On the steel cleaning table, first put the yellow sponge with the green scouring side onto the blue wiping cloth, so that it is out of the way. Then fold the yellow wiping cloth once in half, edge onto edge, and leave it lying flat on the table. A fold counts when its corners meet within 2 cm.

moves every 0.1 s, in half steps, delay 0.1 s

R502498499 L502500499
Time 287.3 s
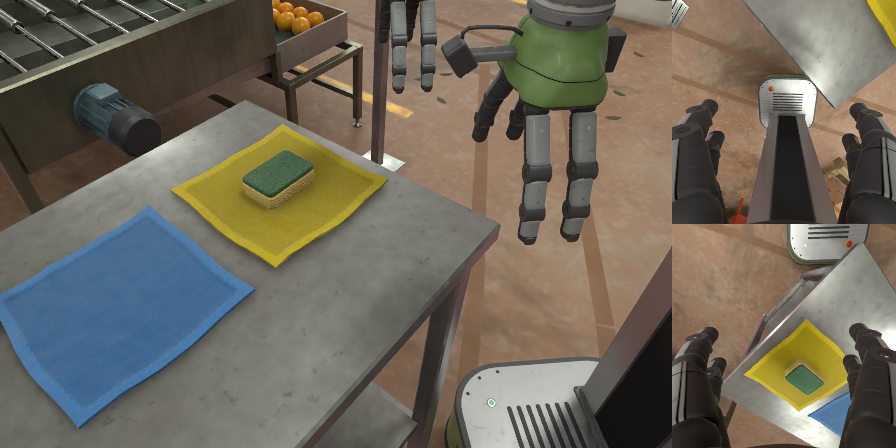C544 R519586416500600500506500400126t518426647i518574647m482574647r482426647e591550405 L539581343500600500494500600126t518574647i518426647m482426647r482574647e603540305

R493498497500496500500t500506500i500494500m500494500r500506500
R477498492500488503500t500512500i500489500m500489500r500511500
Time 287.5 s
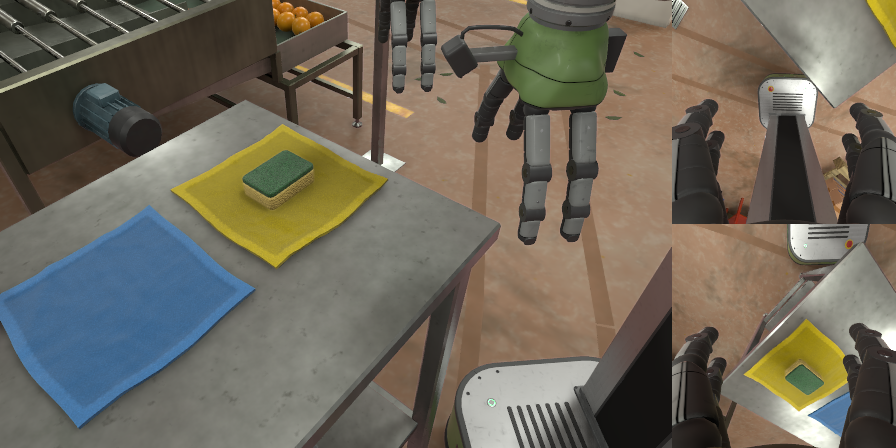C544 R519586416500600500507500400126t518428647i518572647m482572647r482428647e590549405 L539581343500600500494500600126t518574647i518426647m482426647r482574647e603540305

R458498486498478504500t500511500i500489500m500489500r500511500e470488502
R443498480498470504500t500509499i500490499m500490499r500511499e458478503
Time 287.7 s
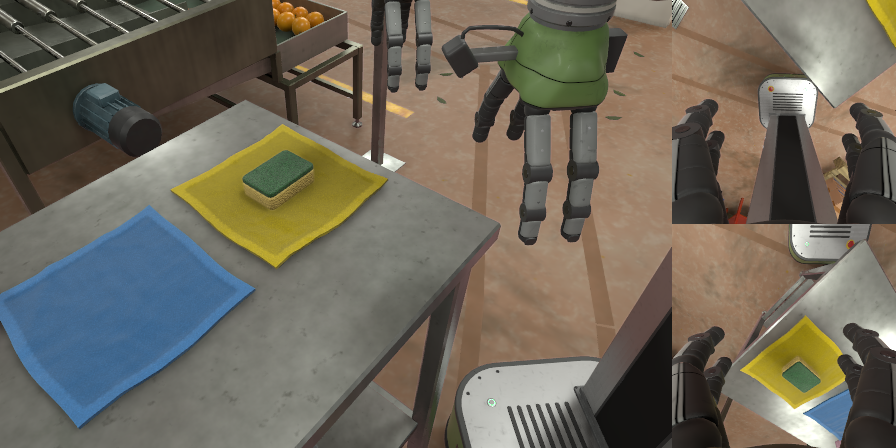C544 R513586414499600499517499402108t518438647i518562647m482562647r482438647e587549406 L539581343500600500494500600126t518574647i518426647m482426647r482574647e603540305

R432496478499466506500t500506500i500496500m500496500r500504500e450478502 L501498502
R426496477497464507500t500505500i500496500m500496500r500504500e442488502
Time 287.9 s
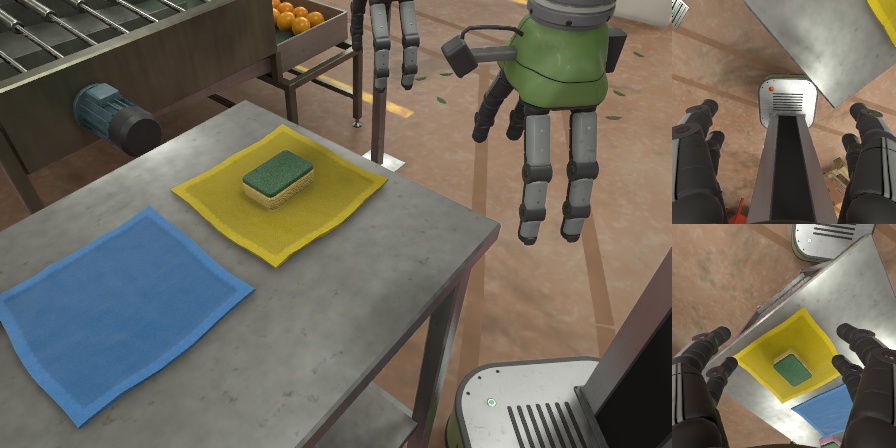C544 R507586412498600499527499404101t518441647i518559647m482559647r482442647e582546406 L539581343500600500494500600126t518574647i518426647m482426647r482574647e603540305

R425494475496462508500t500499500r500502500e440492502
R427494474497462507500t500502502i500486501m500486501r500515501e438492500 L503500498
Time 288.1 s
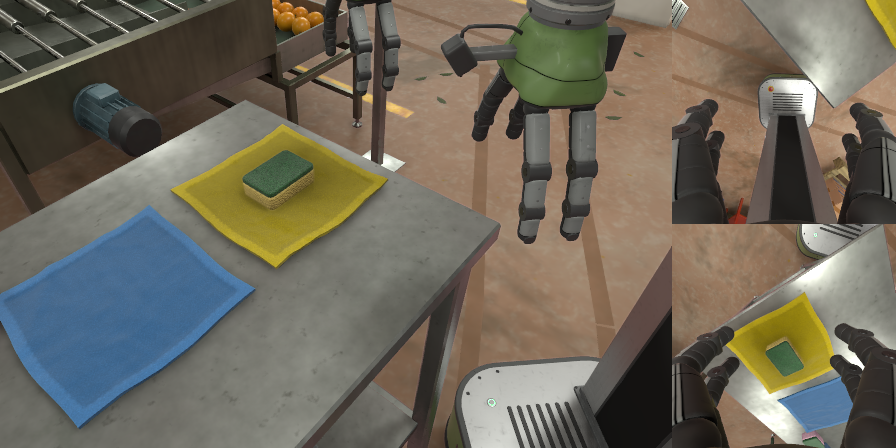C544 R499585410497600497540498408099t518443647i518558647m482558647r482442647e575545406 L539580343500600500494500600126t518574647i518426647m482426647r482574647e602540305

R427494474497462507500t500499500i500498500m500498500r500502500e437490499
R427494474497462507500t500502500i500499500m500499500r500501500e437486499
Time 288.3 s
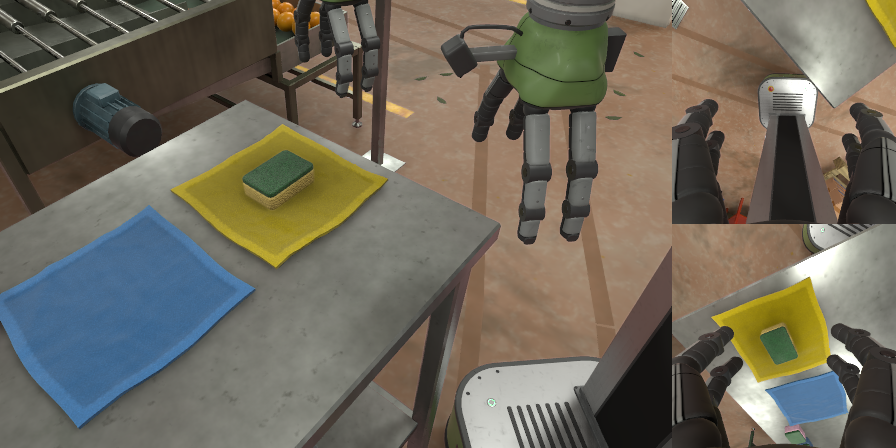C544 R491585407496600496552499415092t518443648i518551647m482551647r482450647e568544406 L539581343500600500494500600126t518574647i518426647m482426647r482574647e603540305

R428494476496464508500t500512500i500487500m500487500r500512500
R431494476496464508500t500501499i500502499m500502499r500498499
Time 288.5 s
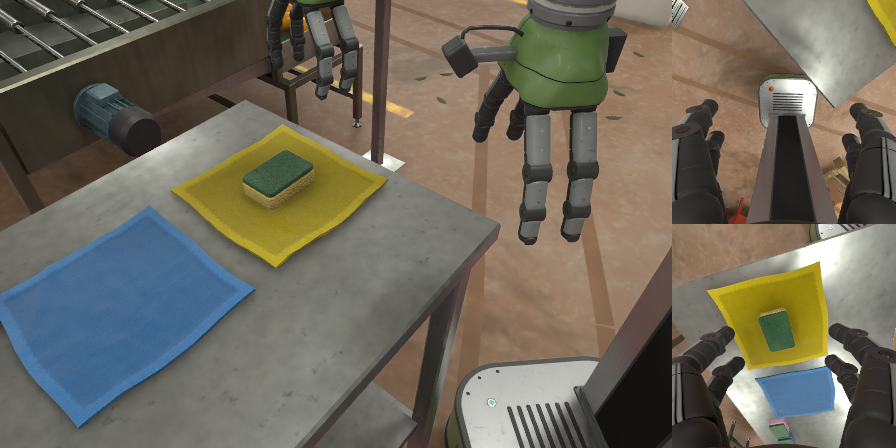C544 R483585404494600494563499422089t518446647i518551647m482551647r482449647e561542406 L539581343500600500494500600126t518574647i518426647m482426647r482574647e603540305

R441496481497470507500t500499499
R455496486499478506500r500491499
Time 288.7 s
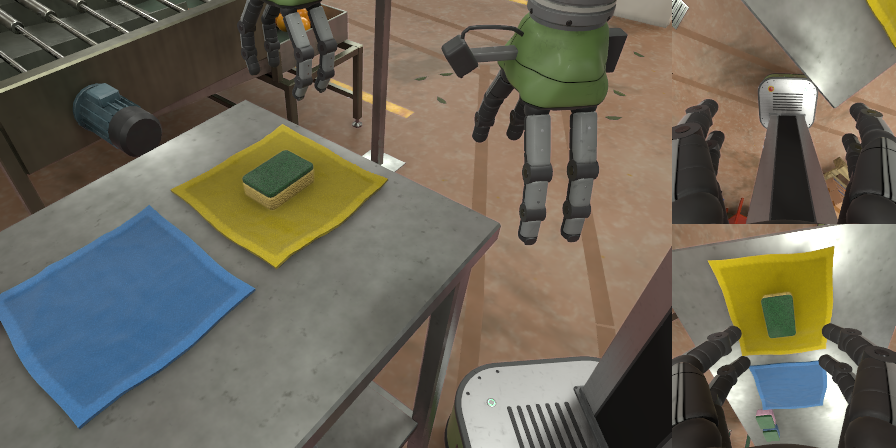C544 R476584402493599492572499430088t518446647i518551647m482551647r482450647e556540406 L539581343500600500494500600126t518574647i518426647m482426647r482574647e603540305

R474496492498486504500
hold
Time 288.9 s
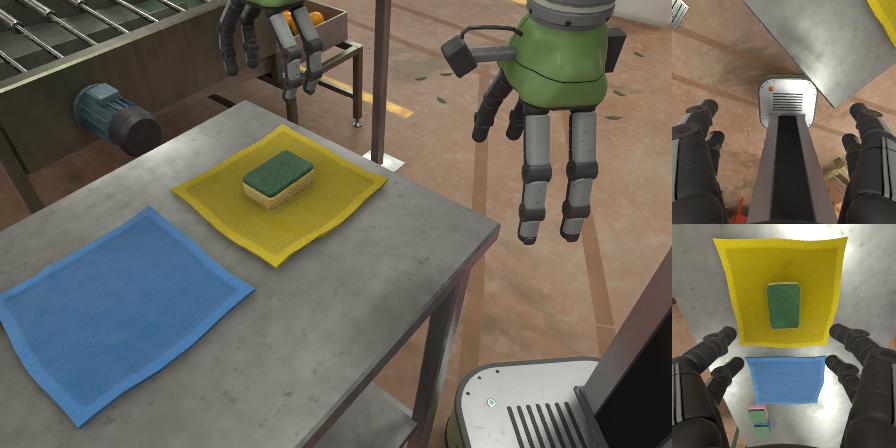C544 R473584401493599491576499435093t518445646i518555646m482555646r482445646e553539406 L539581343500600500494500600126t518574647i518426647m482426647r482574647e603540305

R502498499500498503500
hold
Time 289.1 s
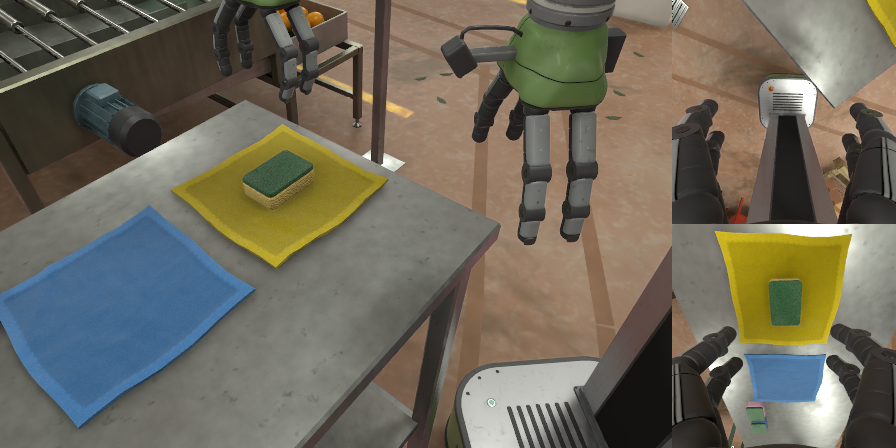C544 R473584401492599491576500435094t518445646i518555646m482555646r482445646e553540406 L539581343500600500494500600126t518574647i518426647m482426647r482574647e603540305

hold
R502504499 L500504500
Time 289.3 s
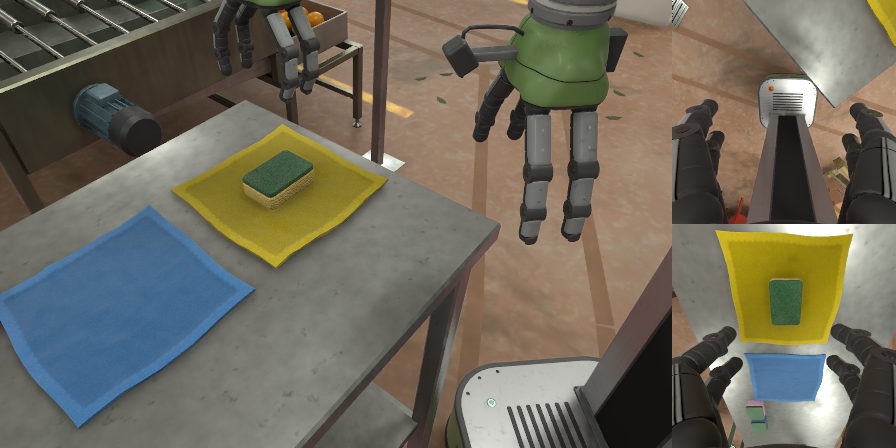C544 R473584401492599491576500435094t518445646i518555646m482555646r482445646e553540406 L540580343500600500494500600126t518574647i518426647m482426647r482574647e603540305

R500514500e497514500 L500516500e498516501
R501530502e497530500 L502530499e500532500
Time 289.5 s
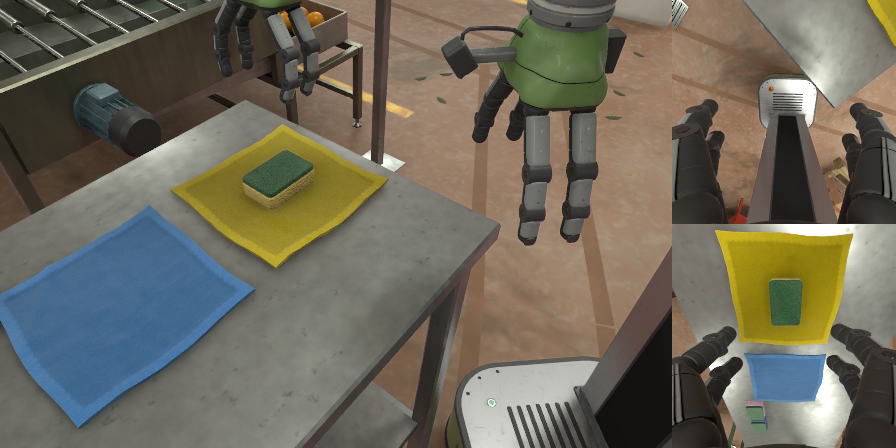C544 R473585401492599491576500435094t518445646i518555646m482555646r482445646e553541406 L539582343500600500494500600126t518574647i518426647m482426647r482574647e603541305

R503544500e500542500 L503544500e500544500
R502552499e500548500 L503552500e500550500
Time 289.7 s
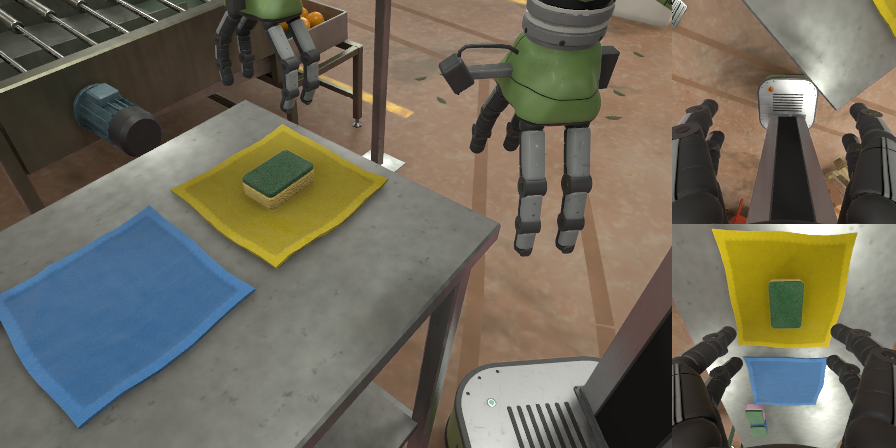C544 R473590401492599491576500435094t518445646i518555646m482555646r482445646e553545406 L539587343500600500494500600126t518574647i518426647m482426647r482574647e603546305

R502550499e499548498 L503552500e500550500
R503546500e497548500 L502546499e500546500
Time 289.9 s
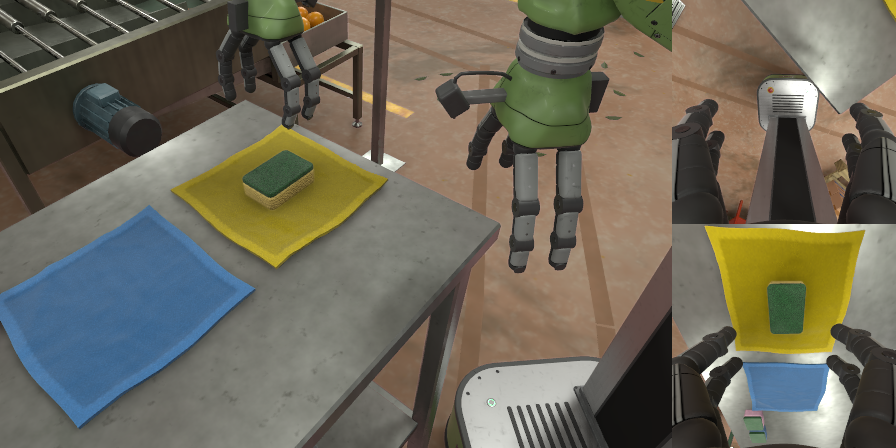C544 R473596401492599491576500435094t518445646i518555646m482555646r482445646e553551406 L539593343500600500494500600126t518574647i518426647m482426647r482574647e603551305

R503542500e497546500 L502544499e500546500
R503542498e497546500 L504544499e500546500
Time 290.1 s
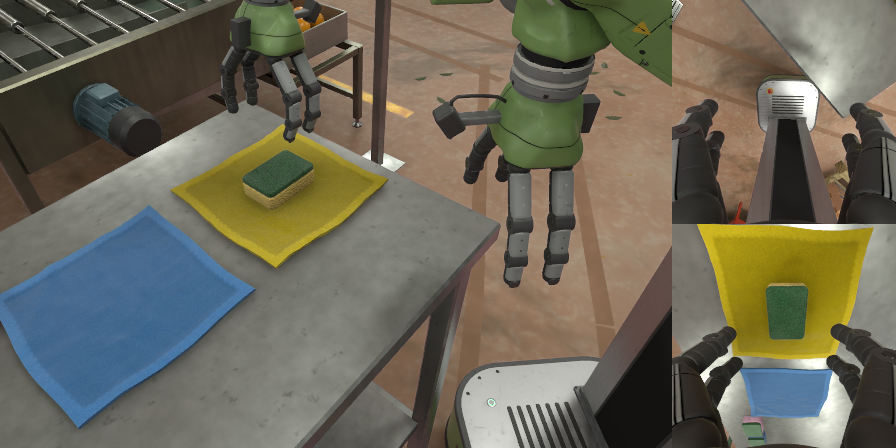C544 R473601401492599491576500435094t518445646i518555646m482555646r482445646e553556406 L539597343500600500494500600126t518574647i518426647m482426647r482574647e603556305

R503544498e497544500 L503544500e500546500
R503542500e497544500 L502542499e498544501
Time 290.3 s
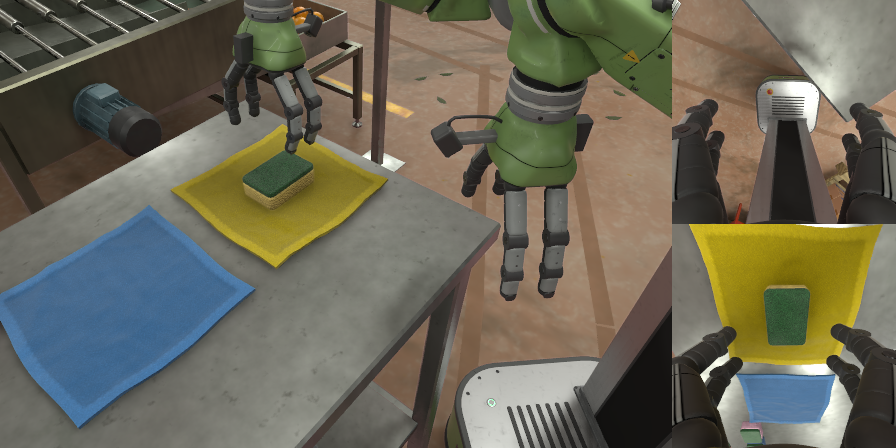C544 R473606401492599491576500435094t518445646i518555646m482555646r482445646e553560406 L539602343500600500494500600126t518574647i518426647m482426647r482574647e603561305

R503536500e497542500 L502538499e498540501
R502524499e496534501 L503526500e498532501
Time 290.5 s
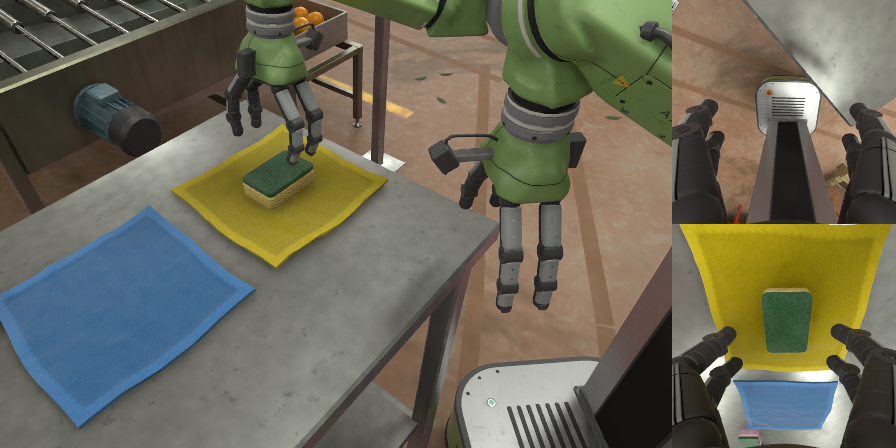C544 R473610401492599491576500435094t518445646i518555646m482555646r482445646e553565406 L539606343500600500494500600126t518574647i518426647m482426647r482574647e603565305

R502512499 L503512500
hold
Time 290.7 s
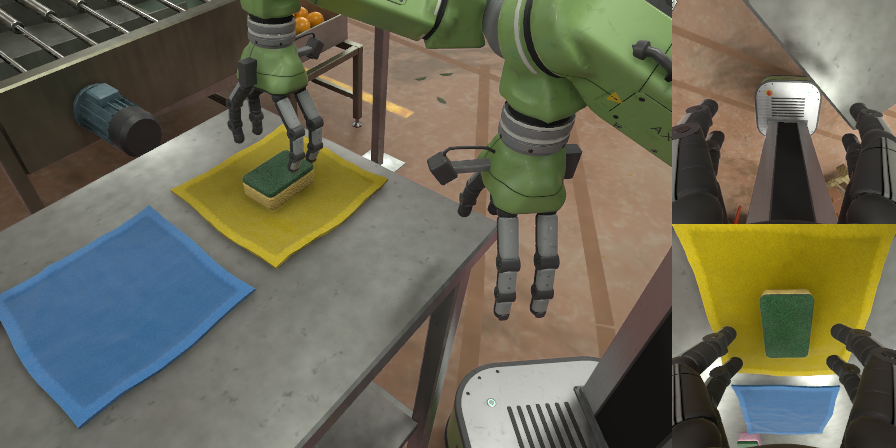C544 R473612401492599491576500435094t518445646i518555646m482555646r482445646e553567406 L539608343500600500494500600126t518574647i518426647m482426647r482574647e603568305

hold
hold
